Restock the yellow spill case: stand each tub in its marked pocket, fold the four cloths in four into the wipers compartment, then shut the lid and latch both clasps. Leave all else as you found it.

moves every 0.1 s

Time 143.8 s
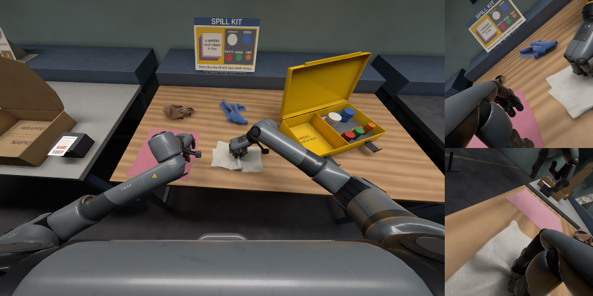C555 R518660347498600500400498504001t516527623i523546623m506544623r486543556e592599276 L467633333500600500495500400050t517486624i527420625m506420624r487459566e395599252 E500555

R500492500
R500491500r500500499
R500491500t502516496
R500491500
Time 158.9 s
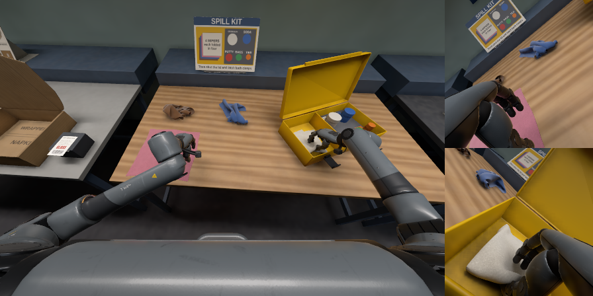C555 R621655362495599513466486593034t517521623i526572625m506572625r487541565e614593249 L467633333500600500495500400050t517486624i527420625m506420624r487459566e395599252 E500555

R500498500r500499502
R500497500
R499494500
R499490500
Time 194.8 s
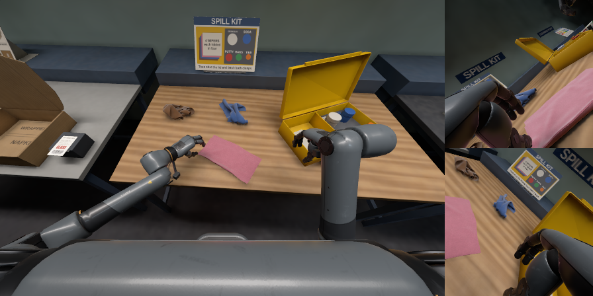C555 R574614323500600500488500599052t517512624i527581625m506581625r487540567e573621230 L473645347536584540445554436036t516479624i526428625m506427625r487459567e393600242 E500555

L496488498495496503500
L496486499494495503500
L494482499493493504500
L493480499492492504500
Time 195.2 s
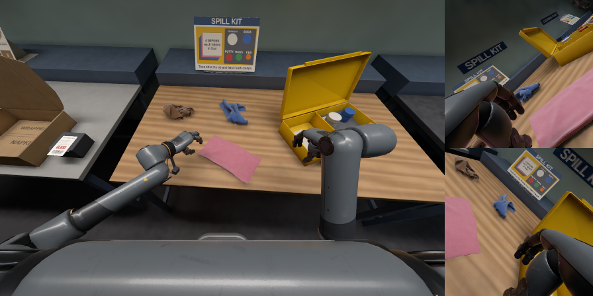C555 R574614323500600500488500599052t517512624i527581625m506581625r487540567e573621230 L471639346528589535449545427036t516479624i526428625m506427625r487459567e391597241 E500555

L493479499491492505500
L493478500491492505500
L494478500491492505500
L493478499491492505500
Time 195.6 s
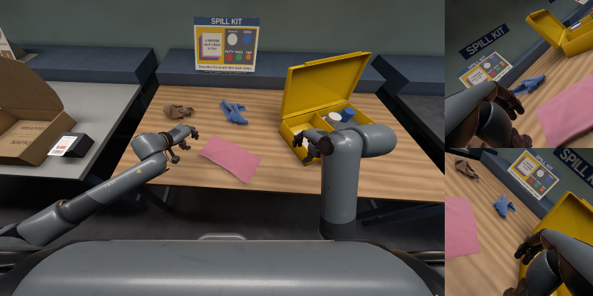C555 R574614323500600500488500599052t517512624i527581625m506581625r487540567e573621230 L468631346519594527455533417036t516479624i526428625m506427625r487459567e388593245 E500555

L493479499491491505500
L493479499491491505500e495486518
L493479499491492505500e496485520
L493478500491492505500
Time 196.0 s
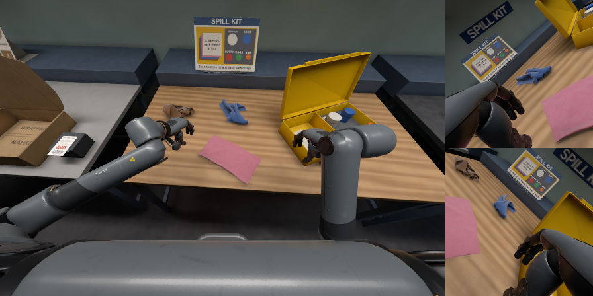C555 R574614323500600500488500599052t517512624i527581625m506581625r487540567e573621230 L464621345509599514465516408036t516479624i526428625m506427625r487459567e386588252 E500555

L493479500490492505500
L493481499491492505500
L495483499493493504500
L496487500495496503500
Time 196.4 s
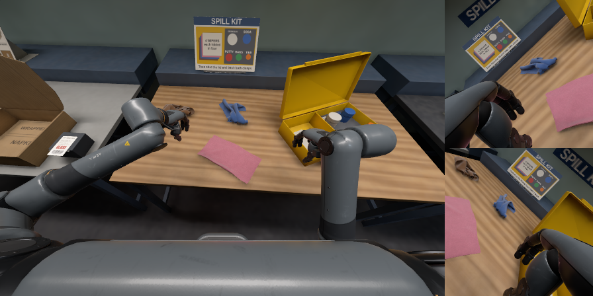C555 R574614323500600500488500599052t517512624i527581625m506581625r487540567e573621230 L461613345502600503475503403036t516479624i526428625m506427625r487459567e386584260 E500555

L497491500496497502500
hold
L500499500
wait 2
B500500499
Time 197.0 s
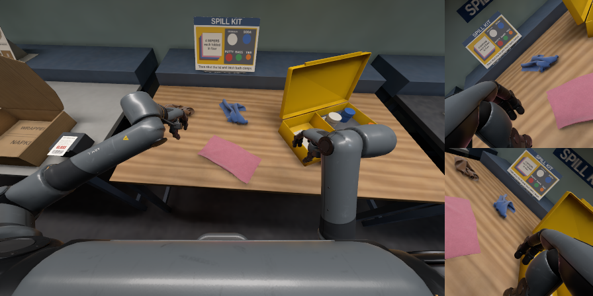C555 R574614323500600500488500599052t517512624i527581625m506581625r487540567e573621230 L460611344500600500477500403036t516479624i526428625m506427625r487459567e387583263 E500555

B500500494
B500500487
B500500477
L501499500 B500500469
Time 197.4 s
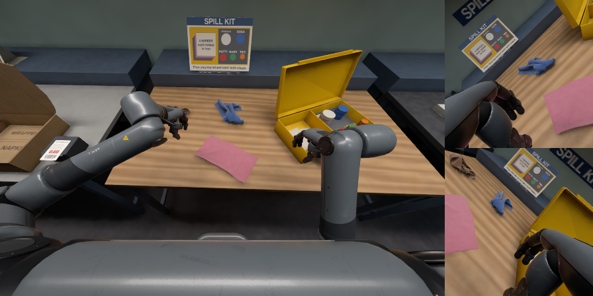C555 R574614323500600500488500599052t517512624i527581625m506581625r487540567e573621231 L460612344500600500477500403036t516479624i526428625m506427625r487459567e387583261 E500555

R501500499 B500500462
L502500500 B500500456
R501500499 L501500500 B500500449
B500500443
